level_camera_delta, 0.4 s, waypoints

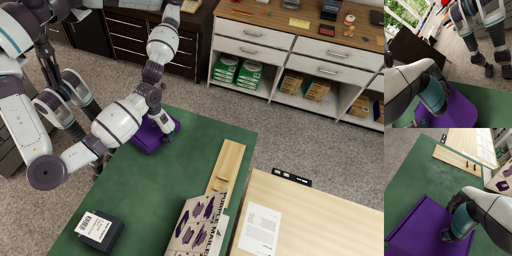R -125 961 687, -30 92 24, 72 39 -58, 60, tips 21 18 153, 30 98 154, 5 98 155. L -238 968 785, 15 97 -19, 92 -6 39, 0, tips 29 -54 100, 26 -59 153, 8 -54 93. Base. Camera 1879, 2 81 59, 100 -3 0

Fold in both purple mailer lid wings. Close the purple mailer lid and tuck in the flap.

R502499499503500504501t500500500i500500500m500500500 L497533503498506500500t500499500i499498501m500500500 B500500500
